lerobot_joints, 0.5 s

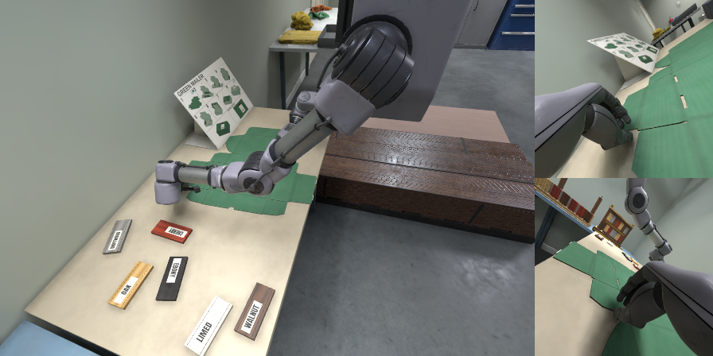R joints -21 15 116 72 -73 -75, 297 -143 21, 10 40 -91, 24 88 41, 11, tips 16 34 125, 22 59 125, 5 60 126, -12 60 122, -31 61 109. L joints 34 1 51 61 -62 -80, 631 111 21, 20 -35 -91, -46 79 -40, 11, tips 13 -34 125, 22 -60 125, 5 -59 125, -12 -60 122, -31 -61 109. Torso joints 494. Base. Camera 48 680 714, 28 -67 -68, -94 -32 -7
{"right_j1.pos": -20.9, "right_j2.pos": 15.0, "right_j3.pos": 116.0, "right_j4.pos": 72.3, "right_j5.pos": -73.5, "right_j6.pos": -75.2, "right_grip.pos": 11, "right_thumb_x.pos": 15.9, "right_thumb_y.pos": 33.8, "right_thumb_z.pos": 124.8, "right_index_x.pos": 21.5, "right_index_y.pos": 59.3, "right_index_z.pos": 125.5, "right_middle_x.pos": 5.0, "right_middle_y.pos": 59.6, "right_middle_z.pos": 125.5, "right_ring_x.pos": -11.9, "right_ring_y.pos": 59.7, "right_ring_z.pos": 121.9, "right_little_x.pos": -31.0, "right_little_y.pos": 61.1, "right_little_z.pos": 109.4, "left_j1.pos": 33.9, "left_j2.pos": 1.5, "left_j3.pos": 51.1, "left_j4.pos": 60.8, "left_j5.pos": -62.3, "left_j6.pos": -79.8, "left_grip.pos": 11, "left_thumb_x.pos": 13.1, "left_thumb_y.pos": -33.5, "left_thumb_z.pos": 125.1, "left_index_x.pos": 21.6, "left_index_y.pos": -59.7, "left_index_z.pos": 125.1, "left_middle_x.pos": 5.0, "left_middle_y.pos": -59.1, "left_middle_z.pos": 125.0, "left_ring_x.pos": -11.9, "left_ring_y.pos": -59.9, "left_ring_z.pos": 121.9, "left_little_x.pos": -31.0, "left_little_y.pos": -61.0, "left_little_z.pos": 109.4, "t1.pos": 494.1, "forward.pos": 0.0, "left.pos": 0.0, "turn_left.pos": 0.0}

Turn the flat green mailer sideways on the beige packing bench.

{"right_j1.pos": -19.3, "right_j2.pos": 13.3, "right_j3.pos": 114.9, "right_j4.pos": 70.8, "right_j5.pos": -74.7, "right_j6.pos": -75.0, "right_grip.pos": 19, "right_thumb_x.pos": 12.7, "right_thumb_y.pos": 26.0, "right_thumb_z.pos": 125.4, "right_index_x.pos": 21.6, "right_index_y.pos": 59.3, "right_index_z.pos": 126.0, "right_middle_x.pos": 5.0, "right_middle_y.pos": 59.5, "right_middle_z.pos": 125.5, "right_ring_x.pos": -12.3, "right_ring_y.pos": 59.6, "right_ring_z.pos": 122.0, "right_little_x.pos": -31.1, "right_little_y.pos": 61.1, "right_little_z.pos": 109.4, "left_j1.pos": 30.3, "left_j2.pos": 1.6, "left_j3.pos": 56.7, "left_j4.pos": 60.3, "left_j5.pos": -64.2, "left_j6.pos": -78.4, "left_grip.pos": 16, "left_thumb_x.pos": 15.0, "left_thumb_y.pos": -28.6, "left_thumb_z.pos": 125.2, "left_index_x.pos": 21.6, "left_index_y.pos": -60.1, "left_index_z.pos": 125.0, "left_middle_x.pos": 5.0, "left_middle_y.pos": -58.9, "left_middle_z.pos": 125.0, "left_ring_x.pos": -12.3, "left_ring_y.pos": -59.5, "left_ring_z.pos": 121.9, "left_little_x.pos": -31.2, "left_little_y.pos": -60.9, "left_little_z.pos": 109.4, "t1.pos": 494.0, "forward.pos": 0.0, "left.pos": 0.0, "turn_left.pos": 0.0}
